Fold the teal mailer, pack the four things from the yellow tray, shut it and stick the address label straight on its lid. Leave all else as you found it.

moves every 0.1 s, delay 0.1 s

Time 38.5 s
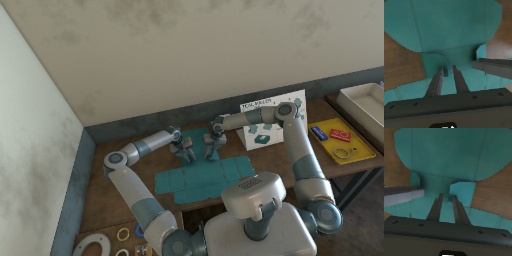C544 R495765456469595495594531515028e590668431 L471765452530595505594469516028e399677385

L502507499
R501500499 L501501499
R501484499500500499500 L500484499501500501500
R503468496500500497503 L497467498501500502503
R509457486499500495500 L486457492502500504500e492473494
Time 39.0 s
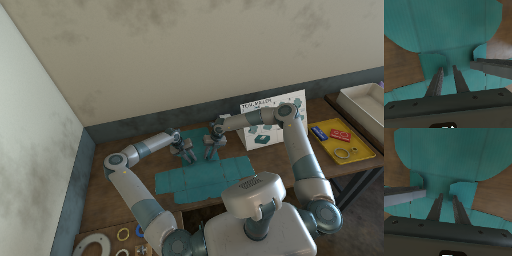C544 R494765456468595495594532515029e590669432 L471765452532595505593468516028e398680384

R518457472499500494504 L472458484502500507504e482469489
R526471457498500493500 L457471475502500508500e472474485
R533486447497500492504 L447486470502500509504e465482482
R536498442497500492500 L441497467501500509500e459490479
R537502441497500491504e522477475 L439502467501500509504e457494478
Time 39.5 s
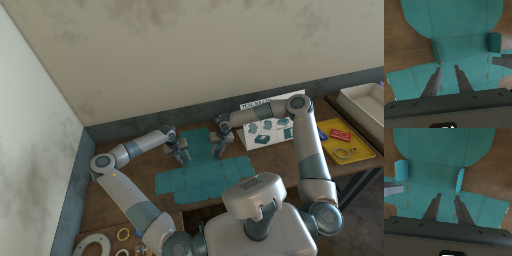C544 R509753446478597497596523516039e598655427 L461753438522598505596478517039e391668375

R538504441497500491500e521478476 L438504467501501509500e458497476
R538506441497500492511e522484476 L439506467502501508511e458499474
R540511443497500494500e534503475 L439511471501500506500
R541517447498499496510e544517472 L440516474500500504510
R542522451e550532470 L441521479
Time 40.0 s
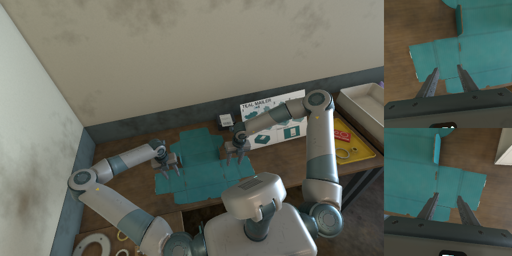C544 R533755431489599499598511516064e613646421 L442756416511599503598488517064e378667357

R541525455499500499506e551538467 L444523481500500501506
R536523461e542535470 L451522484
R529518469500500500500e535530472 L461518487
R518511481e520520483 L476511491
hold
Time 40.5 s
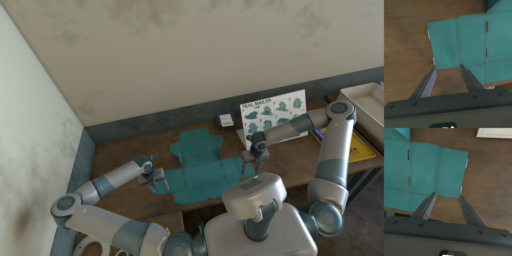C544 R555765422489599499598511516070e639662416 L425765400511599502598489517070e367676334

R503501497
L499500500
hold
hold
R500506499 L500505499
R499512499 L501511498
